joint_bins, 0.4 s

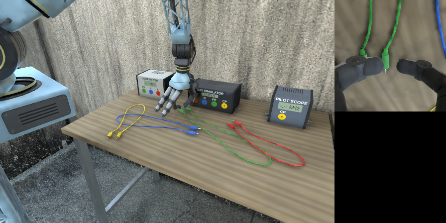R joints 22 51 24 107 -36 31 -143, 678 -39 36, -4 1 -100, -98 21 4, 18, tips 0 -22 158, 30 122 159, 0 19 160, -30 122 159. Torso joints 634. Camera 15 -661 489, 60 66 -46, 72 -69 -5

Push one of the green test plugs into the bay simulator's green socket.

125 129 114 130 144 117 167 19 128 130 127 128 127 129 128 124 126 128 127 129 128
